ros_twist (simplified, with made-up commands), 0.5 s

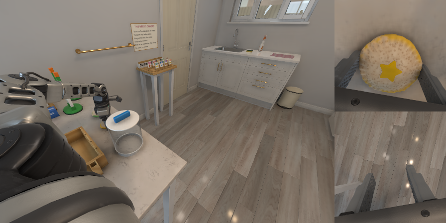R 592 -208 1115, 43 21 -88, 44 -90 0, 50. L 275 677 895, -1 0 -100, -49 -87 0, 88. Base. Head 43 36. Camera 104 60 1364, 60 56 -58, 68 -73 0

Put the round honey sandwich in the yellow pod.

right_twist: {linear: {x: 0.000, y: 0.000, z: 0.000}, angular: {x: 0.00, y: 0.00, z: 0.00}}
right_gripper: {position: 0.050}
left_twist: {linear: {x: 0.014, y: -0.006, z: 0.079}, angular: {x: -0.01, y: 0.00, z: -0.01}}
left_gripper: {position: 0.085}
cmd_vel: {linear: {x: 0.000, y: 0.000}, angular: {z: 0.000}}
head: {pan: 0.00, tilt: 0.00}
